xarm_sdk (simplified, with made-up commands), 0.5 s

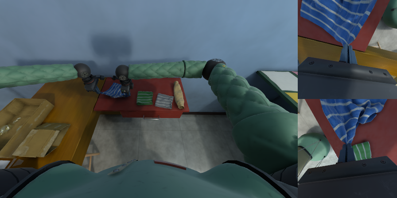R 632 156 870, 11 3 -99, 99 -11 11, 2. L 650 392 865, 9 -2 -100, -100 2 -9, 2. Base. Head 0 52. Camera 138 6 1434, 61 0 -79, 0 -100 0
right.set_servo_cartesian([631.9, 156.0, 869.6, 173.8, -2.2, 83.7])
right.set_gripper_position(19)
left.set_servo_cartesian([650.2, 391.9, 865.0, -174.6, -1.1, -91.0])
left.set_gripper_position(18)
base.move(0.0, 0.0, 0.0)
head.move(-0.1, 51.6)

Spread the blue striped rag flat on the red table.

right.set_servo_cartesian([669.3, 153.1, 944.2, 171.0, -3.5, 90.0])
right.set_gripper_position(5)
left.set_servo_cartesian([668.4, 389.1, 946.4, -171.3, -3.5, -91.1])
left.set_gripper_position(0)
base.move(0.0, 0.1, 0.0)
head.move(0.1, 51.5)
